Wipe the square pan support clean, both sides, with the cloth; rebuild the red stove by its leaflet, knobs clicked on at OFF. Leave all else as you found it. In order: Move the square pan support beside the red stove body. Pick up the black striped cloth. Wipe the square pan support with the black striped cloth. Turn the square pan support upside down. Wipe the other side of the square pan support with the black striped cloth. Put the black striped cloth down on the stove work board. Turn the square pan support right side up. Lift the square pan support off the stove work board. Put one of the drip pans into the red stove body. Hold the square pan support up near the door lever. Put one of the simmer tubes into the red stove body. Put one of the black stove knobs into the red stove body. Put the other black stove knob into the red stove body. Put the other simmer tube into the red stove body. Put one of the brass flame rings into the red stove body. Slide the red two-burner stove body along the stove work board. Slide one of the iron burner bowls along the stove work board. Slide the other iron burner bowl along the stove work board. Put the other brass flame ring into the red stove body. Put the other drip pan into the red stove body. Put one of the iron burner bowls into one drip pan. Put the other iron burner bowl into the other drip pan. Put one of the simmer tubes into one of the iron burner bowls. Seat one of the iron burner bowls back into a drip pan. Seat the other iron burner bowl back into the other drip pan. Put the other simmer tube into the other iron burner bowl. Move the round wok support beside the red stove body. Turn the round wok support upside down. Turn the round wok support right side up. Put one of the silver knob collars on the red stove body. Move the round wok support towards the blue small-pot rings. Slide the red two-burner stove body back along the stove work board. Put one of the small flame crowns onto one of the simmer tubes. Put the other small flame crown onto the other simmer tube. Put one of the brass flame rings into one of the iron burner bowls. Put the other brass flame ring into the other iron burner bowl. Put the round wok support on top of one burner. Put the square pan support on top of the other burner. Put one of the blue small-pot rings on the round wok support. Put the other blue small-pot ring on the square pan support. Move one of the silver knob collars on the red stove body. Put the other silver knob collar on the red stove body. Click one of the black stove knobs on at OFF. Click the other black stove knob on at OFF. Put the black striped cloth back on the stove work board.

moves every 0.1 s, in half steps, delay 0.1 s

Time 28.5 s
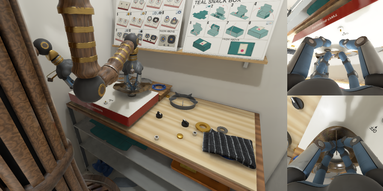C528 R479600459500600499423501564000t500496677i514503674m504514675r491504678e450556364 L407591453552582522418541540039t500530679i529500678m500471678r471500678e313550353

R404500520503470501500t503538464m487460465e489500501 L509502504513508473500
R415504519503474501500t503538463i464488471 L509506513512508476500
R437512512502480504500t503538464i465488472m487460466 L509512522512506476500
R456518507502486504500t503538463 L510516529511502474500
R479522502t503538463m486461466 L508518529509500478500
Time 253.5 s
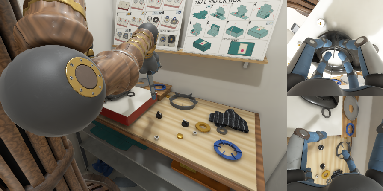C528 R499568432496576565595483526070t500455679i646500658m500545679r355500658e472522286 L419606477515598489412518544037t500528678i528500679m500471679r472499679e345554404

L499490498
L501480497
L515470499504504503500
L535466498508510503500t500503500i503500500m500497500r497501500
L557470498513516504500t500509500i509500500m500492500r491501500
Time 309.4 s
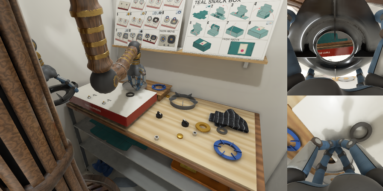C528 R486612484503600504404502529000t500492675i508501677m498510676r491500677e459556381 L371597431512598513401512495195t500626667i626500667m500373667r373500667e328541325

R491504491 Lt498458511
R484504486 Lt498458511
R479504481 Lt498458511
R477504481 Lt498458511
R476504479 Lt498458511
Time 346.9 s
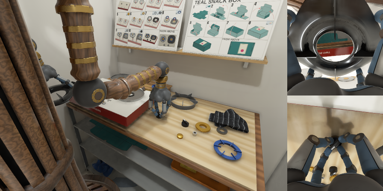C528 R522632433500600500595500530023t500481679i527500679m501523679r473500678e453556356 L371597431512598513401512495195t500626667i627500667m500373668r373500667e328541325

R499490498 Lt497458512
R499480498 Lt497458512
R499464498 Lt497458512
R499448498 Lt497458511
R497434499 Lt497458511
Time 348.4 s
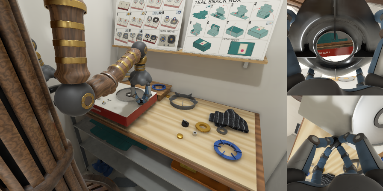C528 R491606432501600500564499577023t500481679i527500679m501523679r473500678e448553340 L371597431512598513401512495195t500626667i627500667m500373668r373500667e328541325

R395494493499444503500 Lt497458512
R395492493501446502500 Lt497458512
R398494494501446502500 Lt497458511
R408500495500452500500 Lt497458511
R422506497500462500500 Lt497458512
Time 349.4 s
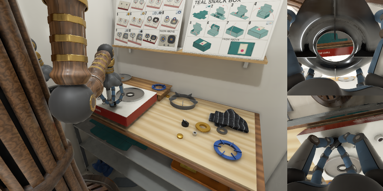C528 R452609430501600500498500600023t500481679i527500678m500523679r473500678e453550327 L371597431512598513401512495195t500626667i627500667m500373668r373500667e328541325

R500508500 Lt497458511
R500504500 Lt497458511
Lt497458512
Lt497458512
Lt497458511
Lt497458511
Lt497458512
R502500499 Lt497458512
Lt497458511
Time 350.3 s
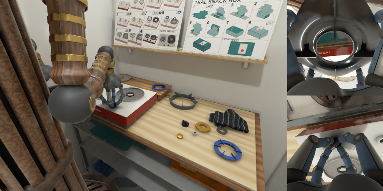C528 R452611430501600500498500600023t500481679i527500678m500523679r473500678e453550327 L371597431512598513401512495195t500626667i627500667m500373668r373500667e328541325

Lt497458511
Lt497458511
Lt497458512
Lt497458512
Rt500508496i489501495m500488494r511500495 Lt497458511
Rt500499500i499500500m500499500r501500500 Lt497458511
Ri501500500m500501500r499500500 Lt497458511
Rt500498500i501500500m500502500r499500500 Lt497458512
Rt500497500i502500499m500503500r498500499 Lt497458512
Rt500497500i502500499m500504500r498500499 Lt497458511
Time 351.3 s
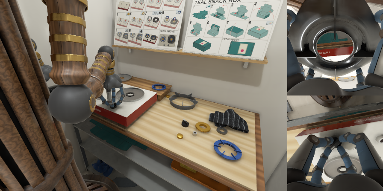C528 R452611430501600500498500600024t500479679i529500679m500523679r471500679e453550327 L371597431512598513401512495195t500626667i627500667m500373668r373500667e328541325

Rt500489500i509500500m500509500r491500500 Lt497458511
Rt500488500i509500500m500510499r491500500 Lt497458511
Ri506500501r494500501 Lt497458512
Ri501500501m500504500r499500501 Lt497458512
R500494500i498500500r502500500 Lt496458511
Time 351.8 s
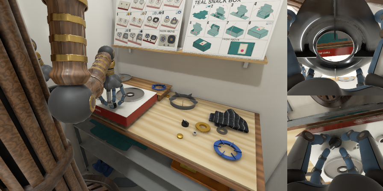C528 R452611430501600500498500600048t500466679i538500678m500534679r463500678e453550327 L371597431512598513401512495195t500626667i627500667m500373668r373500667e328541325

R500488500i497500500r503500500 Lt496458511
R504478498 Lt496458511
R512470496500498500500 Lt496458512
R529472494500494500500t500499500i501500500m500501500r499500500 Lt496458512
R551480490500492500500i501500500r499500500 Lt496458511
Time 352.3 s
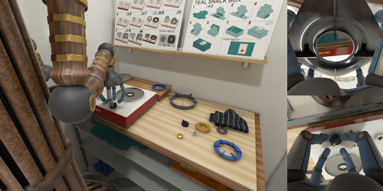C528 R454606430500600500498500600050t500465679i535500679m500535679r465500679e453550327 L371597431512598513401512495195t500626667i627500667m500373668r373500667e328541325

R571492486500490500500 Lt496458511
R588506484500488500500 Lt496458511
R599516483500486500500 Lt496458512
R604520483500484500500 Lt496458512
R604520483499484498500 Lt496458511
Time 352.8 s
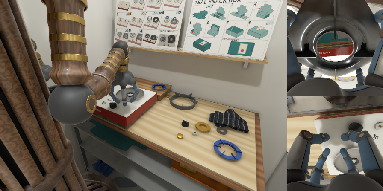C528 R474606426500600500487500599052t500465679i536500679m500536679r464500679e454549325 L371597431512598513401513495195t500626667i627500667m500373668r373500667e328541325

R603518481499484498500 Lt496458511
R601518482501484497500 Lt496458511
R603520481501484497500 Lt496458512
R603520481501486497500 Lt496458512
R604518483501486497500 Lt496458511
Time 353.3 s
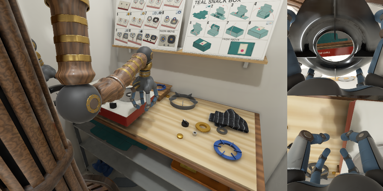C528 R502611421499600500472500596052t500464679i536500679m500536679r464500679e457550329 L371597431512598513401513495195t500626667i627500667m500373668r373500667e328541325

R604518483499484498500 Lt496458511
R602518484499484498500 Lt496458511m500565513
R602518484501484497500 Lt496458512
R602518484501486497500 Lt496458512
R599520483498486496500 Lt496458511
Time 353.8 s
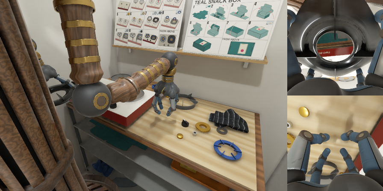C528 R531617417499600500458499591052t500464679i536500679m500536679r464500679e461554341 L371597431512598513401512495195t500626667i627500667m500373667r373500667e328541325

R597520484498486496500 Lt496458511
R585520486500488496500 Lt496458511
R564520490500490496500 Lt496458512
R544518493498494496500 Lt496458512
R523514497498496496500 Lt496458511
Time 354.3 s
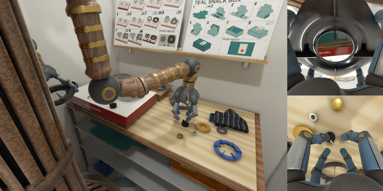C528 R555623413498600501447498585052t500464679i536500679m500536679r464500679e464556363 L371597431512598513401512495195t500626667i627500667m500373667r373500667e328541325

R508506498 Lt496458511
R501500497 Lt496458511
Lt496458512
Lt496458512
Lt496458511
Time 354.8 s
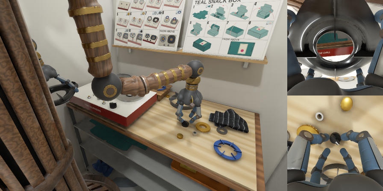C528 R558625412499600500446500584052t500464679i536500679m500536679r464500679e465556368 L371597431512598513401512495195t500626667i627500667m500373667r373500667e328541325

Lt496458511m501566513
Lt496458511
Lt496458512
Lt496458512
R497496499 Lt496458511
Lt496458511
Lt496458511
R498500496500502500500 Lt496458512
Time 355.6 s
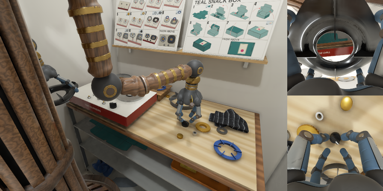C528 R558625412500600500446500584052t500464679i536500679m500536679r464500679e465556367 L371597431512598513401512495195t500626667i627500667m500373668r373500667e328541325

R498504496500508500500 Lt496458512
R497510499502516499500 Lt496458511
R497520499502518499500 Lt496458511
R498526496500514500500 Lt496458511
R499524498500508500500 Lt496458512
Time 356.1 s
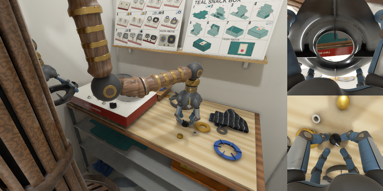C528 R558629412500600500455500589052t500464679i536500679m500536679r464500679e464556367 L371597431512598513401512495195t500626667i627500667m500373668r373500667e328541325

R497516499 Lt496458512
R497508499 Lt496458511
Lt496458511
Lt496458511
Rt500503500i497500500m500497500r503500500 Lt496458512
Rt500505500i495500500m500495500r505500500 Lt496458512i434500513
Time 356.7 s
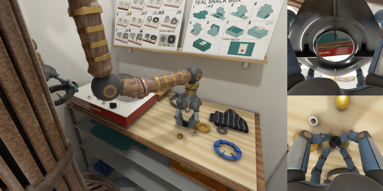C528 R558632412500600500457500590052t500465679i536500679m500536679r464500679e464556367 L371597431512598513401512495195t500626667i627500667m500373668r373500667e328541325

Rt500505500i495500500m500495500r505500500 Lt496458511
Rt500505500i494500500m500495500r505500500 Lt496458511
Rt500505500i494500500m500495500r505500500 Lt496458512
Rt500505500i494500500m500495500r506500500 Lt496458512
Rt500501500i494500500m500499500r506500500 Lt496458512
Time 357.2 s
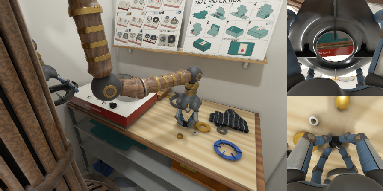C528 R558632412500600500457500590038t500472679i528500679m500529679r471500679e464556367 L371597431512598513401512495195t500626667i627500667m500373668r373500667e328541325

Rt500499499i494500499r506500499 Lt496458511
Ri494500499r506500499 Lt496458511
Ri494500500r505500500 Lt496458512
Rt500503499i496500498m500494498r504500498 Lt496458512i434499513
Rt500509496i488500493m500486493r512500493 Lt496458512
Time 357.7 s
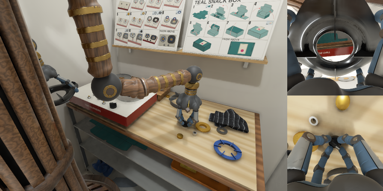C528 R558632412500600500457500590039t500471679i522500680m500529680r477500680e464556367 L371597431512598513401512495195t500626667i627500667m500373668r373500667e328541325

Rt500514494i480500488m500479489r520500488 Lt496458511
Rt500515493i477500487m500477488r522500487 Lt496458511
Rt500512494i481500489m500481491r519500489 Lt496458511
Rt500510496i484500491m500485493r516500492 Lt496458512
R497496499r516500491 Lt496458512
R497490499t500510495 Lt496458511
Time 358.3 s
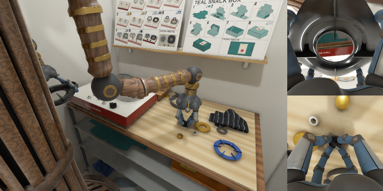C528 R558632412500600500457500590035t500473679i523500679m500527679r477500679e464556367 L371597431512598513401512495195t500626667i627500667m500373668r373500667e328541325

R493482499 Lt496458511r563499513
R479472499 Lt496458511
R464464500 Lt496458512
R443460502t500511495i483500491m500483492r517500491 Lt496458512
R421458504t500512494i481500489m500481490r519500489 Lt496458511
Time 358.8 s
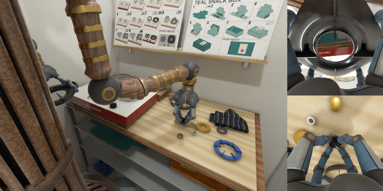C528 R553626413500600500457500590035t500473678i523500679m500527679r477500679e464556360 L371597431512598513401512495195t500626667i627500667m500373668r373500667e328541325

R407458503t500514493i478500487m500479489r521500488 Lt496458511
R401462504m500478488r522500487 Lt496458511
R397464505 Lt496458512
R398464507 Lt496458512
R398462507 Lt496458511
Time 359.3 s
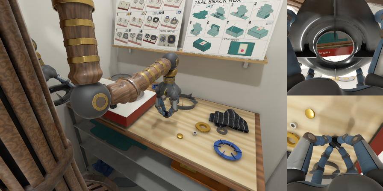C528 R528615414501600500457500590034t500473678i523500679m500527678r477500679e461552336 L371597431512598513401512495195t500626667i627500667m500373668r373500667e328541325

R398462507 Lt496458511
R398464507 Lt496458511
R398468507 Lt496458512
R398472507 Lt496458512
R398478507 Lt496458511
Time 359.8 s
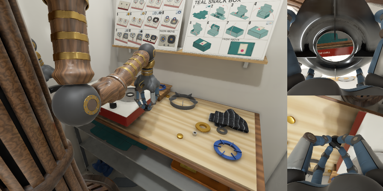C528 R500606416501600500457500590034t500473678i523500679m500527678r477500679e458548323 L371597431512598513401512495195t500626667i627500667m500373668r373500667e328541325

R396488508 Lt496458511
R398496507 Lt496458511
R409504506 Lt496458512
R428512503 Lt496458512
R453518504 Lt496458511
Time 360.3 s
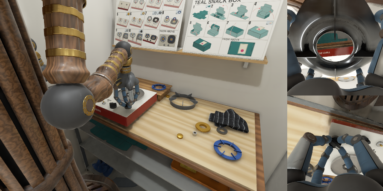C528 R474605418501600500457500590034t500473678i523500679m500527678r477500679e457545316 L371597431512598513401512495195t500626667i627500667m500373668r373500667e328541325

R471522504 Lt496458511
R487522500 Lt496458511
R496518500 Lt496458512
R500512500 Lt496458512
Lt496458511
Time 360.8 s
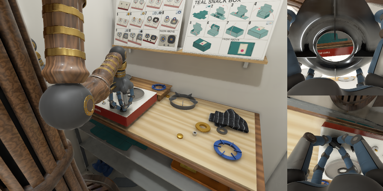C528 R469610419500600500457500590034t500473678i523500679m500527678r477500679e456545316 L371597431512598513401512495195t500626667i627500667m500373668r373500667e328541325

R501502497 Lt496458511m502565513
Lt496458511
R500500500 Lt496458511
Lt496458511
Lt496458511
Lt496458511
Lt496458511m501565513
R500500500 Lt496458511
Rt500515492m499479489 Lt496458511
Lt496458511
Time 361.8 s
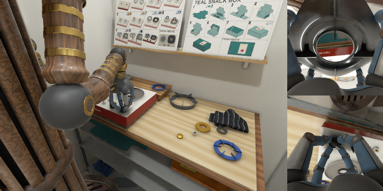C528 R469611419500600500457500590034t500473678i523500679m500527678r477500679e456545315 L371597431512598513401512495195t500626667i627500667m500373667r373500668e328541325

Lt496458511
Rt500510495i484500491m499485493r516499491 Lt496458511
Rt500505498i492500496m500492497r508500496 Lt496458511
Rt500501500i500499500m500499500r500501500 Lt496458511
Rt500499500i501500500m500501500r499500500 Lt496458511
Rt500499499i502500500m500501499r498500500 Lt496458511
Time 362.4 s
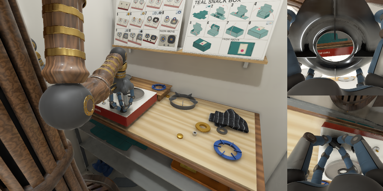C528 R469611419500600500457500590036t500472679i523500679m500528679r477500679e456545316 L371597431512598513401512495195t500626667i627500667m500373667r373500668e328541325

Rt500498499i503500500m500501499r497500500 Lt496458511
Rt500498500i504500500m500502500r496500500 Lt496458511
Rt500493500i511500500m500507500r490500500 Lt496458511
Rm500506500 Lt496458511
Rt500497500m500503500 Lt496458511
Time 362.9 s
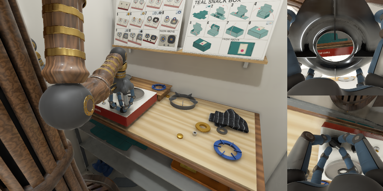C528 R469611419500600500457500590044t500468678i528499679m500531679r472500679e456545316 L371597431512598513401512495195t500626667i627500667m500373667r373500668e328541325

Lt496458511
R499496498 Lt496458511
R499488498 Lt496458511
R505478497 Lt496458511
R513470495500502500500 Lt496458511
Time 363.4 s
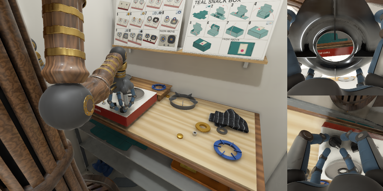C528 R469610419500600501457499590050t500465678i535499679m500535679r466500679e456545315 L371597431512598513401512495195t500626667i627500667m500373667r373500668e328541325

R531472491500504500500t500504500i494501499m500495500r506500499 Lt496458511
R553484484498506501500 Lt496458511
R575498480498510501500t500504501i494500500m500495500r505500500 Lt496458511
R593514475500512500500t500504500m500496500r503500500 Lt496458511
R602522470499512498500t500503499i495500498m500494498r505500498 Lt496458511
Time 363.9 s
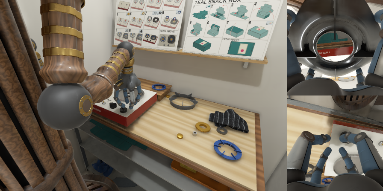C528 R480605416499600500462500592042t500469679i530500679m500530679r471500678e456545315 L371597431512598513401513495195t500626667i627500667m500373667r373500668e328541325

R603524470499514498500t500511495i484500492m500483492r516500492 Lt496458511
R603526472501514497500t500502499i495500498m500496498r504500498 Lt496458511
R604526471501514497500t500506498i492500497m500493497r507500497 Lt496458511
R603524470499512498500t500495503i509500505m500509505r491500505 Lt496458511
R602524470499512498500 Lt496458511
